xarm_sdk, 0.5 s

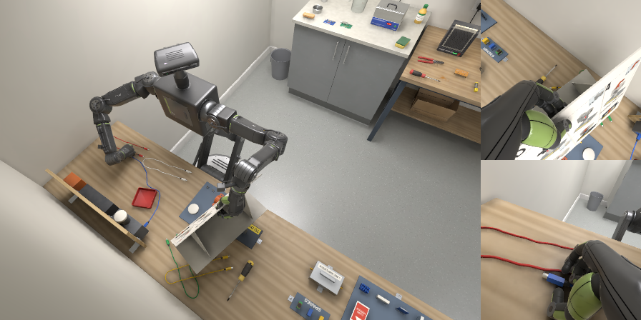R 339 -345 -3, 1 -44 -90, -100 -5 2, 14, tips 17 27 106, 18 67 106, 7 44 74, -10 40 66, -21 39 60. L 412 504 404, 22 -66 -71, -49 -71 50, 0, tips 20 -43 122, 25 -56 124, 6 -53 122, -10 -44 56, -22 -42 51. Base. Camera 653 828 1364, -41 -34 -85, -56 82 -5
right.set_servo_cartesian([339.1, -344.7, -3.1, 178.8, -26.1, -86.3])
right.set_gripper_position(121)
right.move_thumb(17.4, 26.7, 106.1)
right.move_index(17.8, 67.0, 106.2)
right.move_middle(6.6, 43.8, 74.0)
right.move_ring(-9.8, 39.9, 66.1)
right.move_little(-21.0, 39.2, 59.6)
left.set_servo_cartesian([412.4, 504.1, 403.8, 144.8, -29.1, -15.9])
left.set_gripper_position(0)
left.move_thumb(19.6, -43.0, 121.5)
left.move_index(25.3, -56.3, 123.6)
left.move_middle(5.5, -52.9, 121.9)
left.move_ring(-10.2, -43.5, 56.3)
left.move_little(-22.0, -41.9, 51.0)
base.move(0.0, 0.0, 0.0)

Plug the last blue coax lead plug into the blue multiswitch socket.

right.set_servo_cartesian([339.8, -346.8, -7.4, 179.1, -26.0, -86.4])
right.set_gripper_position(95)
right.move_thumb(17.5, 30.8, 106.5)
right.move_index(17.1, 68.8, 107.6)
right.move_middle(6.5, 43.8, 74.1)
right.move_ring(-9.8, 39.8, 66.1)
right.move_little(-21.5, 39.3, 59.0)
left.set_servo_cartesian([413.1, 502.4, 404.8, 144.6, -29.0, -15.8])
left.move_thumb(18.6, -87.0, 85.6)
left.move_index(19.6, -37.5, 114.2)
left.move_middle(4.5, -32.8, 108.4)
left.move_ring(-10.1, -43.9, 56.4)
left.move_little(-21.4, -41.1, 51.8)
base.move(0.1, -0.1, 0.0)
